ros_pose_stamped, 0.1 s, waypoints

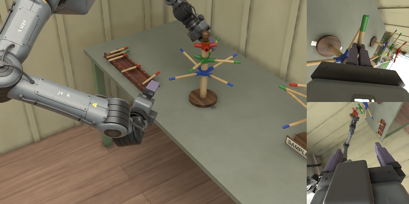R 310 -304 410, 11 98 -18, -33 -13 -93, 94. L 489 351 229, 66 -24 -71, 62 -37 70, 10. Base. Camera 493 -1317 1156, -13 79 -59, 99 14 -3
right_pose: {position: {x: 0.3100, y: -0.3043, z: 0.4099}, orientation: {x: -0.749, y: 0.164, z: 0.067, w: 0.638}}
right_gripper: {position: 0.0940}
left_pose: {position: {x: 0.4889, y: 0.3507, z: 0.2294}, orientation: {x: 0.790, y: 0.480, z: 0.240, w: 0.295}}
left_gripper: {position: 0.0097}
base: {forward: 0.0000, left: 0.0000, turn_left: 0.000}

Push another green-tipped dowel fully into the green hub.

right_pose: {position: {x: 0.3088, y: -0.3070, z: 0.4096}, orientation: {x: -0.750, y: 0.165, z: 0.068, w: 0.637}}
left_pose: {position: {x: 0.4814, y: 0.3320, z: 0.2234}, orientation: {x: 0.794, y: 0.476, z: 0.228, w: 0.301}}
left_gripper: {position: 0.0000}
base: {forward: -0.0002, left: 0.0000, turn_left: 0.000}
